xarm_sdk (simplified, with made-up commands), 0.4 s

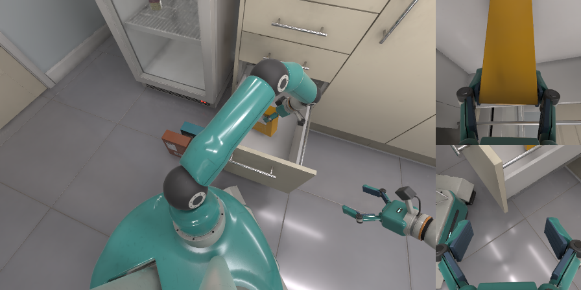R 527 -3 454, -17 72 -67, 98 22 -1, 96. L 528 446 341, -20 41 -89, -90 -43 0, 59. Camera 87 59 1034, 19 43 -88, 92 -40 0
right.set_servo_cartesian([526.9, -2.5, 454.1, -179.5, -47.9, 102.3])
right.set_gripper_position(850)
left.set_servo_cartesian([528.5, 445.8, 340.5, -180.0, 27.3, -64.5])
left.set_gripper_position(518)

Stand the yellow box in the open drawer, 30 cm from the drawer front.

right.set_servo_cartesian([526.8, -2.6, 454.2, -179.6, -47.9, 102.4])
left.set_servo_cartesian([553.2, 453.6, 373.9, -179.8, 12.3, -60.3])
left.set_gripper_position(499)
